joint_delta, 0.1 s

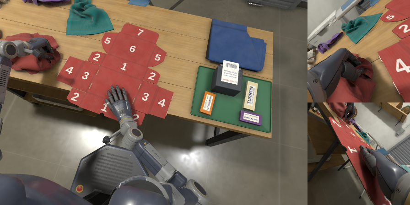R joints 80 34 -135 109 -20 -31 45, 399 -13 741, 38 20 -91, 71 57 42, 23, tips 51 105 75, 30 135 106, 6 150 105, -18 145 97, -40 123 85. L joints 64 44 -57 79 46 -65 -5, 564 379 799, 4 -9 -99, -100 0 -4, 0, tips 18 -36 123, 20 -51 125, 4 -47 124, -13 -50 122, -29 -53 110. Torso joints 517. Base. Camera 165 -201 1610, 33 3 -95, 23 -97 5

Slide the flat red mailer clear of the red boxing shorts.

R425435575465516461460501t504499499i501497502m499503497r500500500l500500500 L498500500493500502499551t497526501i501467501m499464502r500468500l501468499 B500500500
